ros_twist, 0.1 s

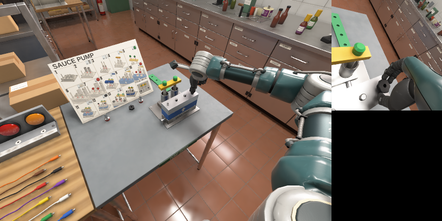R 590 -376 987, 0 1 -100, 79 -61 -1, 29, tips 16 25 124, 24 69 125, 6 69 124, -9 39 59, -21 39 54. Base. Head -23 49. Camera 125 -36 1471, 61 -25 -75, -39 -92 0

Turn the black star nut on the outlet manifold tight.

twist: {linear: {x: 0.000, y: 0.000, z: 0.000}, angular: {x: -0.01, y: -0.01, z: 1.73}}
gripper: {position: 0.028}
thumb: {thumb_x: 0.000, thumb_y: 0.000, thumb_z: 0.000}
index: {index_x: 0.000, index_y: 0.000, index_z: 0.000}
middle: {middle_x: 0.000, middle_y: 0.000, middle_z: 0.000}
ring: {ring_x: 0.000, ring_y: 0.000, ring_z: 0.000}
little: {little_x: 0.000, little_y: 0.000, little_z: 0.000}
cmd_vel: {linear: {x: 0.000, y: 0.000}, angular: {z: 0.00}}
head: {pan: 0.00, tilt: 0.00}
